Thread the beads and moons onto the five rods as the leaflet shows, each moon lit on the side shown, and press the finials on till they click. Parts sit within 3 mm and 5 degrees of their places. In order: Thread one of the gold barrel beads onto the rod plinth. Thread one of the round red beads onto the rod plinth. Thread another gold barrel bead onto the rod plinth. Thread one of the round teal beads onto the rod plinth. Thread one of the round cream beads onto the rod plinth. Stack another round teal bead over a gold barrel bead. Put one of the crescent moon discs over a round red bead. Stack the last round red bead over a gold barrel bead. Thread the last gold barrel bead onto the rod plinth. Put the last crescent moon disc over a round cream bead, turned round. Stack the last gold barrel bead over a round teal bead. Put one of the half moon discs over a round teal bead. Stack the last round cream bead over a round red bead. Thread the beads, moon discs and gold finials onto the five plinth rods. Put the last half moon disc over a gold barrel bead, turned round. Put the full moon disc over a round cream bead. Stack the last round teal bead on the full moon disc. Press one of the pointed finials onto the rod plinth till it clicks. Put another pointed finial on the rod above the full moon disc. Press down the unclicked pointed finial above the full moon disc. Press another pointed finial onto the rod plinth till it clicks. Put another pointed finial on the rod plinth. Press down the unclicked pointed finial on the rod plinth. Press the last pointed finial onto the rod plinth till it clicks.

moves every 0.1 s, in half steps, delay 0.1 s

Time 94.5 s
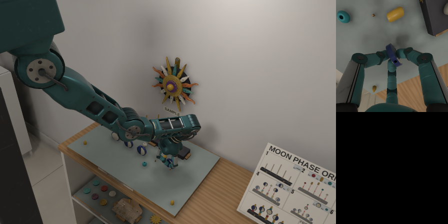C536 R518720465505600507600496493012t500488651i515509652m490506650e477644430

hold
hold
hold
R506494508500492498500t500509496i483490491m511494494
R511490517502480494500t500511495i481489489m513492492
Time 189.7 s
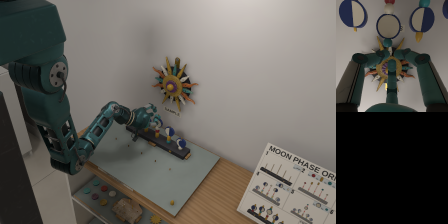C536 R497690510551532580432458560012t500486652i512507652m488507652e432669413

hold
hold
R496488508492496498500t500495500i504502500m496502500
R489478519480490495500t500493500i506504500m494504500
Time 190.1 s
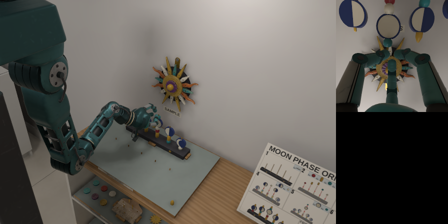C536 R497690510551532580432458560012t500486652i512507652m488507652e432669413

R482470537464484490500
R477470551451476485500
R475470559445470483500
R473472559443466483500
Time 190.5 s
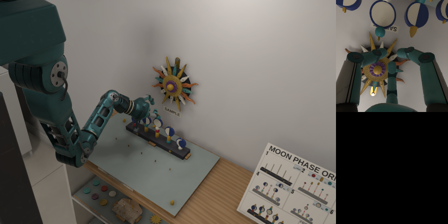C536 R494684517544547576422478559025t500479652i518510652m482510652e435667422

R471474559445462483500
R471474559447460483500
R473474557447458485500
R473472559447456485500
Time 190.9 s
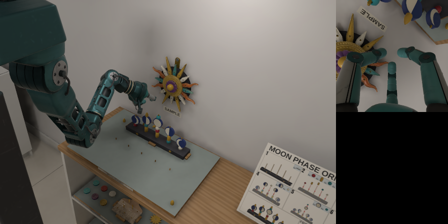C536 R486679531532573560407513534026t500479652i518510652m482511652e438659443

R475474559449454487500
R473474559450452489500
R473476555452450491500
R473476555454448494500
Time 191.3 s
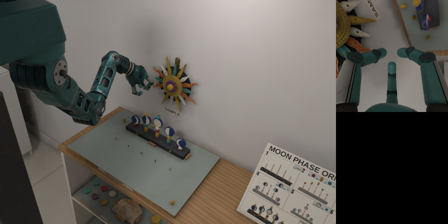C536 R480674542523590537404527493026t500479652i518511652m482511652e439647460

R475478553458450496500
R477480551462454498500
R482488539470464500500
R487492525480474501500
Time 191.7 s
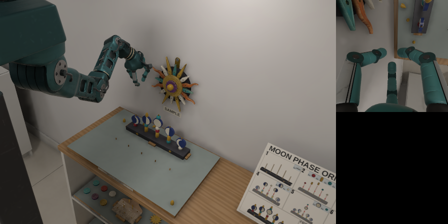C536 R475670553516598515414521453026t500479652i518510652m482511652e440631474

R493498512490486501500
hold
hold
hold
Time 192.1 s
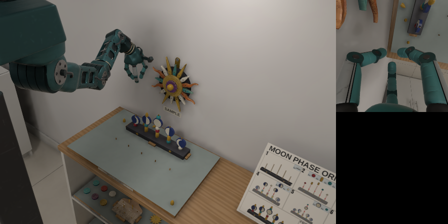C536 R474669555514599509419517444026t500479652i518511652m482511652e441627476

hold
R500502500
R500510500e500512500
R500520500e500524500
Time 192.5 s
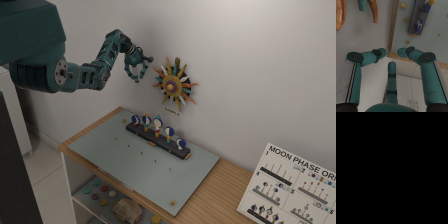C536 R474670555514599510419517444026t500479652i518511652m482511652e441628476

R500532500e500534500
R500540500e500540500
R500550500e500546498
R500556500e500548498
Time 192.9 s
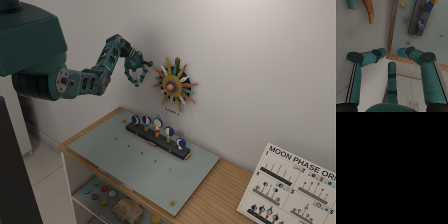C536 R474676555514599510419517444026t500479652i518510652m482511652e441634476

R500552500e500546498
R500546500e500544500
R500542500e500544500
R500542500e500544500
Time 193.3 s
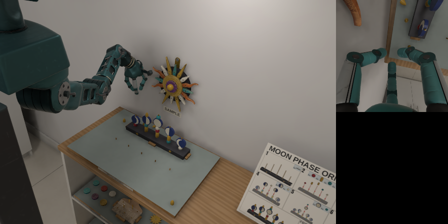C536 R474688555514599510419517444026t500479652i518511652m482511652e440647475

R500542500e500544500
R500544500e500544500
R500544500e500544500
R500542500e500544500
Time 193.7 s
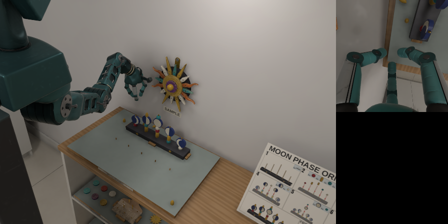C536 R474698555514599510419517444026t500479652i518510652m482511652e440656475

R500542500e500544500
R500542500e500544500
R500544500e500544500
R500544500e500544500
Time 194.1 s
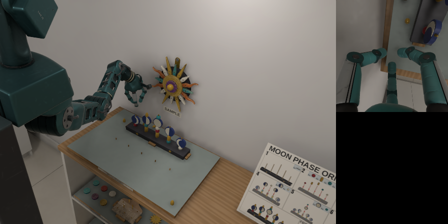C536 R474707555514599510419517444026t500479652i518511652m482511652e440666475

R500544500e500544500
R500542500e500544500
R500536500e500542500
R500526500e500536502
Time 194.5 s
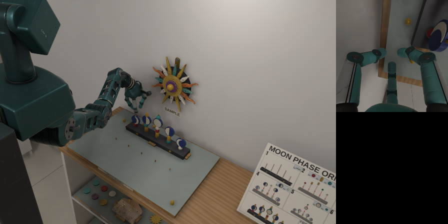C536 R474716555514599510419517444026t500479652i518511652m482511652e440673475

R500514500e500522500
hold
hold
hold
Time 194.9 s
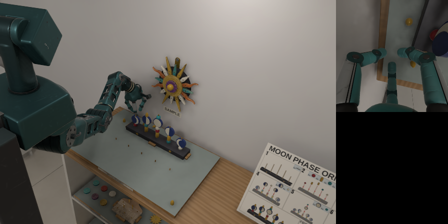C536 R474719555514599510419517444026t500479652i518511652m482511652e441678476

hold
R510502495
R523502487500502498500
R535504480
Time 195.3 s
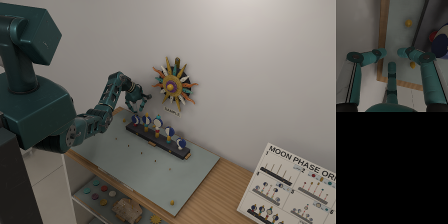C536 R475719554514599510419517445026t500479652i518511652m482511652e441678475

R543508474
R550510473
R552510471
R552510471
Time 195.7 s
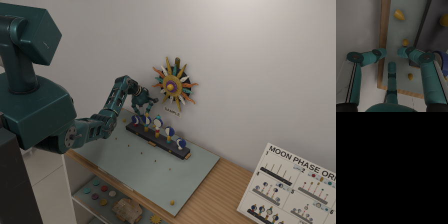C536 R486721548515598510418518445026t500479652i518511652m482511652e446683471

R550510471
R548512470
R546514470
R535512476
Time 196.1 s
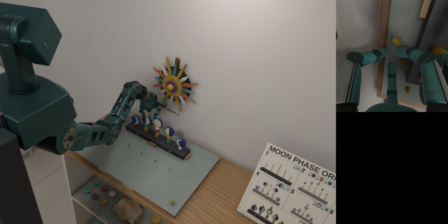C536 R496723542515598510418518445026t500479652i518511652m482511652e452686467

R523508485
R512504493
hold
hold
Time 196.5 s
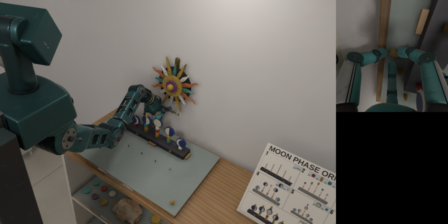C536 R500725540515598510418518445026t500479652i518511652m482511652e453688465

hold
R498506502500504500500
R498514504500508500500
R498520504498508500500
R498520502498506500500
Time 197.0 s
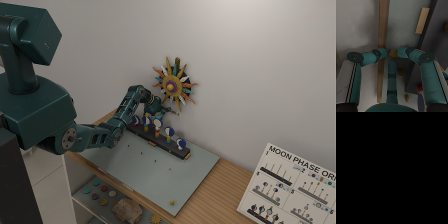C536 R499727540515598509416518448026t500479652i518511652m482511652e453687466

R500516500500504500500
R500510500
hold
hold
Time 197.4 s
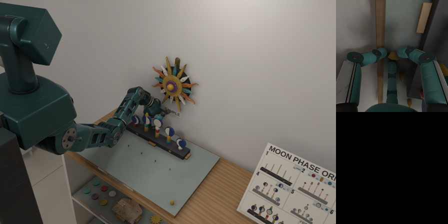C536 R499729540515598508415517450025t500479652i518510652m482511652e452687466

Rt500502500i498499500m501499500
Rt500504500i494496500m506496500
Rt500504500i496498500m508495500
Rt500504500i496498500m504498500
Rt500504500i496498500m504498500
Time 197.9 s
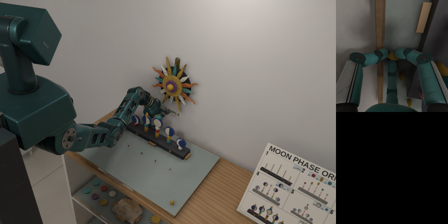C536 R499729540515598508415517450015t500483652i514508652m487507652e452687466

Rt500504500
Rt500501499i498499499m502499499
Rt500504498i493496496m507496496
Rt500508495i488493492m512493492
